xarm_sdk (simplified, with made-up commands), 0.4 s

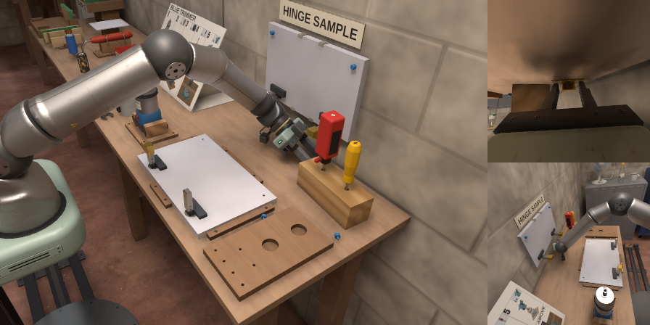R 743 -186 18, 35 -74 -58, 91 42 0, 38. Camera 90 -778 624, 46 67 -58, 83 -56 1
arm.set_servo_cartesian([743.3, -185.8, 18.5, 179.6, 54.5, 114.8])
arm.set_gripper_position(296)

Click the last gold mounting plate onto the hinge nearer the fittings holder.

arm.set_servo_cartesian([743.2, -185.6, 18.5, 179.6, 54.5, 114.8])
arm.set_gripper_position(3)
